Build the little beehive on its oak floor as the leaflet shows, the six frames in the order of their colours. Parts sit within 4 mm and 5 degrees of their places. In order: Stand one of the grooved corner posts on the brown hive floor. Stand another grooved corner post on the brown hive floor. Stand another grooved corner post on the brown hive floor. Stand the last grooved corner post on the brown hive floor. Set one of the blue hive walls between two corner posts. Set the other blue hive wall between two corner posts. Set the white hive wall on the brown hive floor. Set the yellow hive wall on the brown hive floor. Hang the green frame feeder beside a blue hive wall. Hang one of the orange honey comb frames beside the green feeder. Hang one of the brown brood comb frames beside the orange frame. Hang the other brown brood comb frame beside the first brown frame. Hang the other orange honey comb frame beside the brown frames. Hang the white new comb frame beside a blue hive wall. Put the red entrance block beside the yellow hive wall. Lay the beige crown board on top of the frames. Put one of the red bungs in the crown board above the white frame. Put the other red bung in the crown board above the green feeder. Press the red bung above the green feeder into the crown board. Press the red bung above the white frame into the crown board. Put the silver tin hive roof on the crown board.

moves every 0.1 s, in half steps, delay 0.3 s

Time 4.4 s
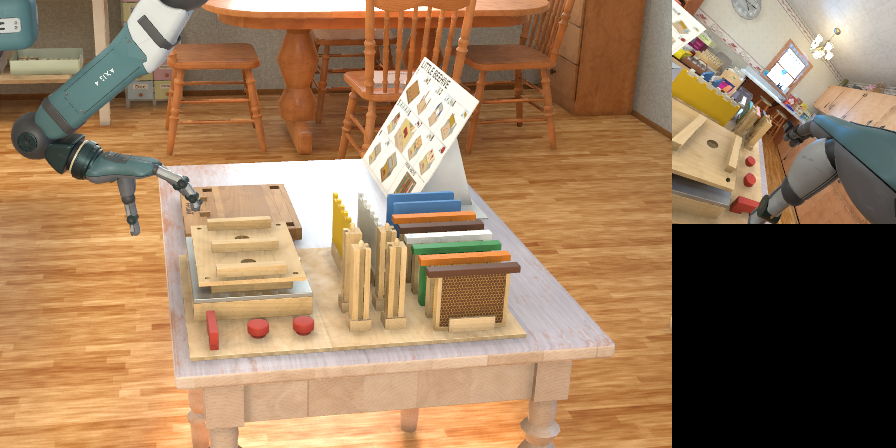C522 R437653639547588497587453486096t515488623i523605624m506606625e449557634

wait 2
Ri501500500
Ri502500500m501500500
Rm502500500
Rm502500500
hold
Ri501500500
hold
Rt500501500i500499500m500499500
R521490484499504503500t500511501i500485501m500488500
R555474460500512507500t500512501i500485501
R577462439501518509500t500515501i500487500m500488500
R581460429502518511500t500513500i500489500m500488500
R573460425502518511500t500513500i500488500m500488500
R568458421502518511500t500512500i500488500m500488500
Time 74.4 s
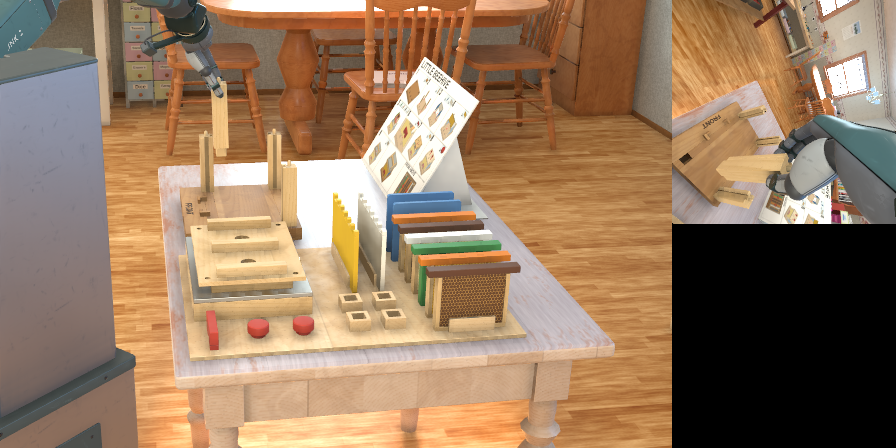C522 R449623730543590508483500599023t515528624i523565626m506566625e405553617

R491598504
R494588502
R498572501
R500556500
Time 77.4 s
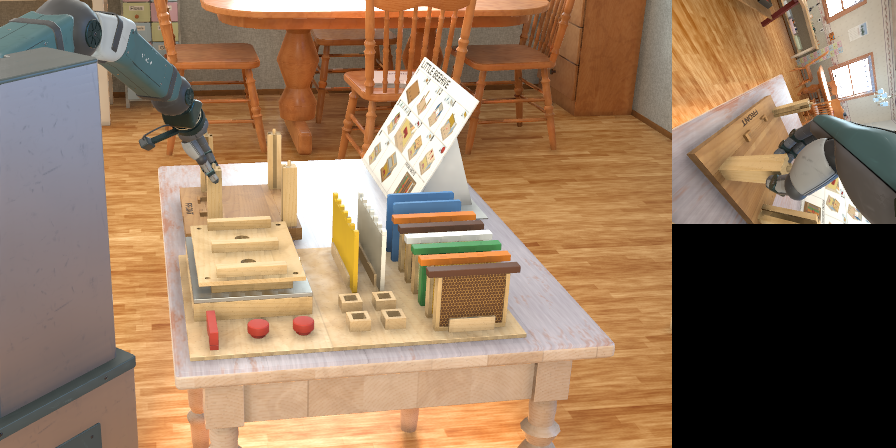C522 R446667732543590509481499598024t514527625i523566625m506566625e406577626

Ri500504500m500504500
Rt501498500
R500494500
R500480500
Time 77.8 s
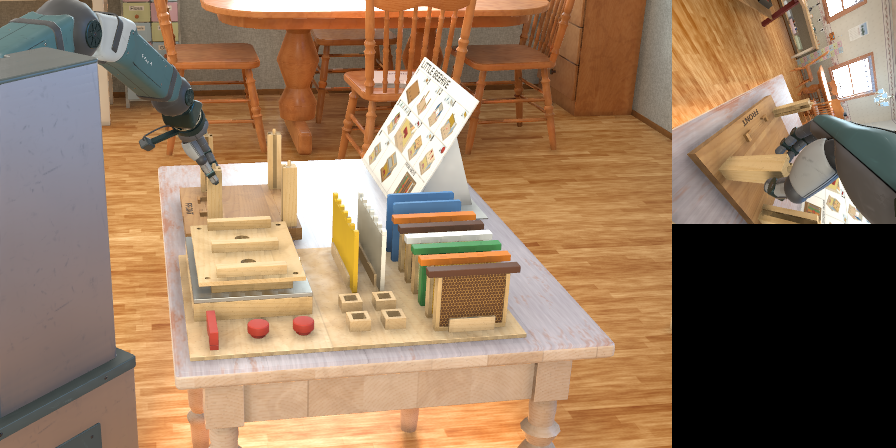C522 R446667732543590509481499598036t515522625i524572626m506573625e406577626

R500462500
R500444500
R506436501
R527444516500498496500
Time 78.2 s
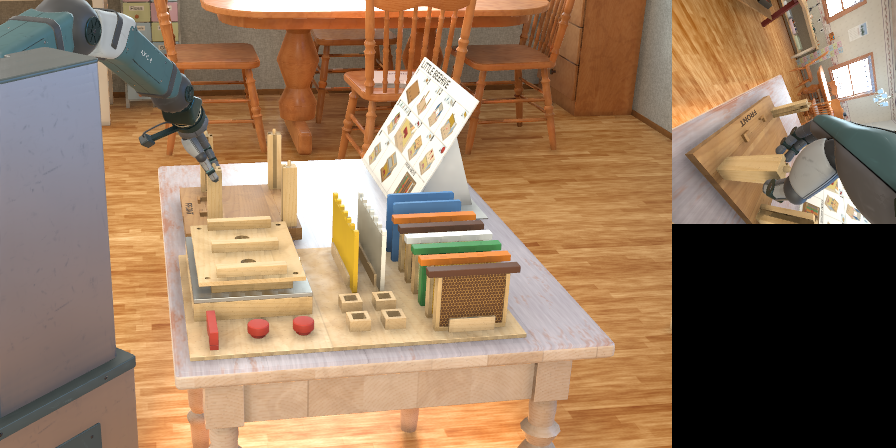C522 R446664732543590509481499598038t515520625i523573626m506573625e406576626

R542460525500498493500
R532484517500498496500
R513494506
hold
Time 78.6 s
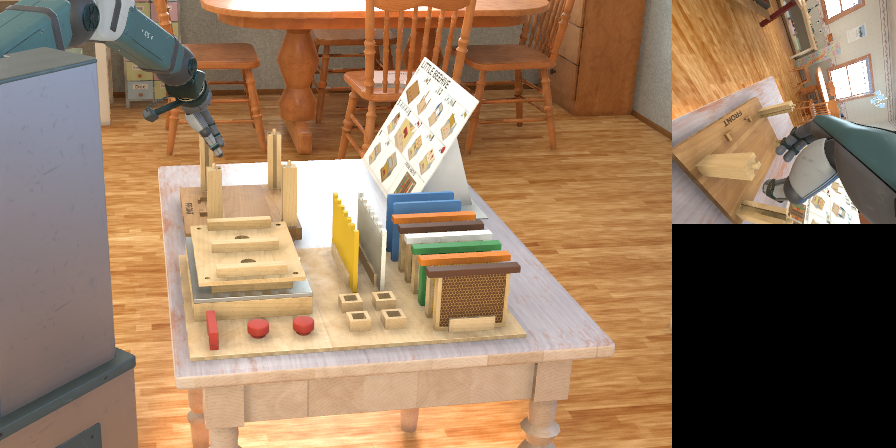C522 R449652734545589509480500598038t515520625i523573626m506573625e406570625

hold
hold
hold
R500500500
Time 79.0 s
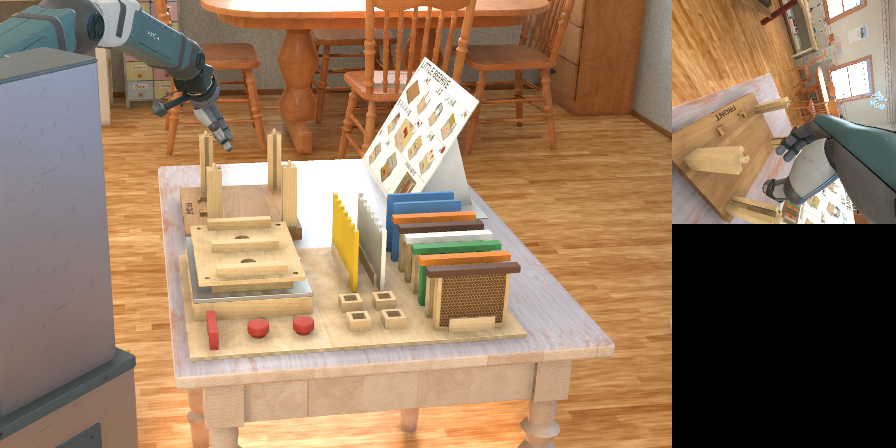C522 R452651736546588509480500598038t515520625i523573626m506573625e408574625

R501502502
hold
hold
hold
B499500501
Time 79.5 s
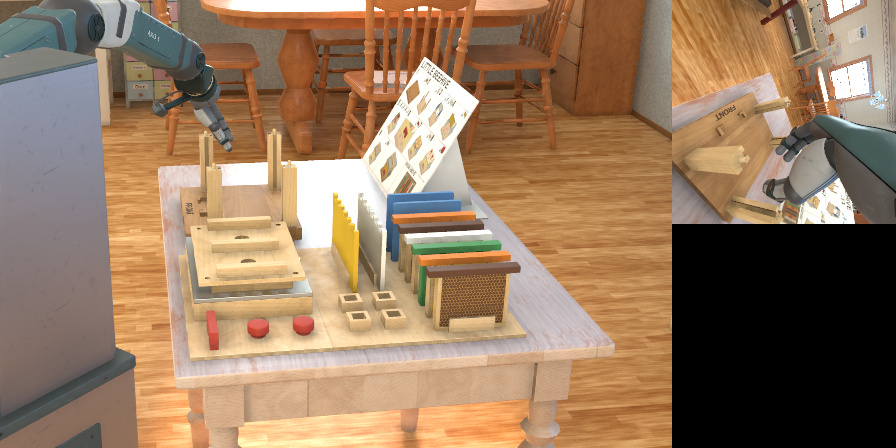C522 R452651736546588509480500598038t515520625i523573626m506573625e408574625

B495500506
B488500515
R499498498 B480500523
R499498498 B472500529
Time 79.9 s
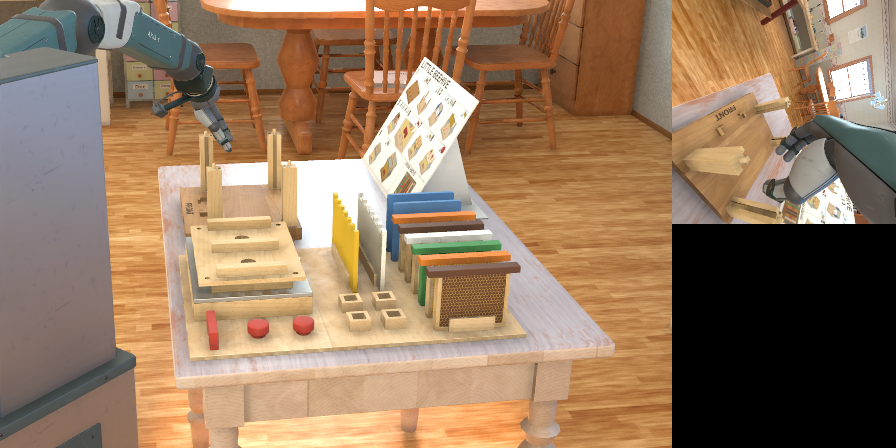C522 R452651736546588510480500598038t515520625i523573626m506573625e408575625

B465499536
R500500500 B458499545
B452499552
R500500500 B447499559
